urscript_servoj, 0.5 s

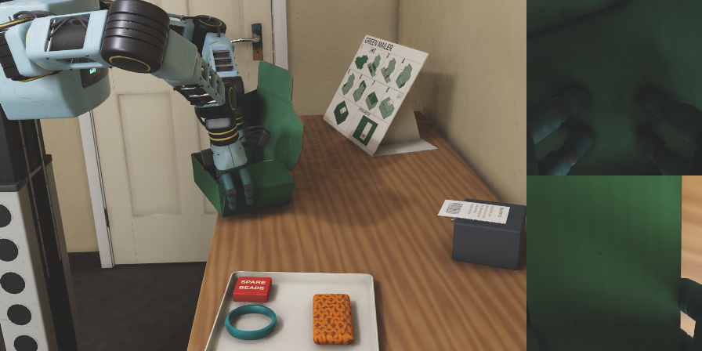R joints 102 36 -127 115 -101 50 -27, 415 -104 45, 12 13 -98, 31 -95 -9, 30, tips 19 -19 126, 19 28 130, -19 27 130, -19 -12 126. L joints 78 27 -104 104 -106 74 -5, 394 52 18, 0 0 -100, 8 -100 0, 40, tips 18 28 131, 19 -28 131, -19 -26 131, -19 28 131. Torso joints 721. Base. Camera 530 -1318 534, -4 94 -34, 100 3 -5
servoj([1.7765, 0.6351, -2.2178, 2.0154, -1.7643, 0.8734, -0.4643]) # right
rq_move(186) # right
set_thumb([0.019, -0.019, 0.126]) # right
set_index([0.019, 0.028, 0.130]) # right
set_middle([-0.019, 0.027, 0.130]) # right
set_ring([-0.019, -0.012, 0.126]) # right
servoj([1.3532, 0.4671, -1.8070, 1.8127, -1.8476, 1.2976, -0.0816]) # left
rq_move(164) # left
set_thumb([0.018, 0.028, 0.131]) # left
set_index([0.019, -0.028, 0.131]) # left
set_middle([-0.019, -0.026, 0.131]) # left
set_ring([-0.019, 0.028, 0.131]) # left
set_torso([0.721])
set_base([0.000, 0.000, 0.0000])

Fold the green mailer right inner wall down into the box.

servoj([1.7889, 0.6367, -2.2048, 2.0048, -1.7135, 0.8983, -0.4834]) # right
rq_move(220) # right
set_thumb([0.019, -0.009, 0.124]) # right
set_index([0.019, -0.007, 0.114]) # right
set_middle([-0.019, -0.005, 0.116]) # right
set_ring([-0.019, 0.004, 0.118]) # right
servoj([1.3344, 0.4588, -1.8212, 1.7927, -1.8661, 1.2775, -0.0818]) # left
rq_move(147) # left
set_thumb([0.018, 0.032, 0.132]) # left
set_index([0.019, -0.033, 0.132]) # left
set_middle([-0.019, -0.032, 0.132]) # left
set_ring([-0.019, 0.037, 0.132]) # left
set_base([0.000, 0.000, -0.0002])
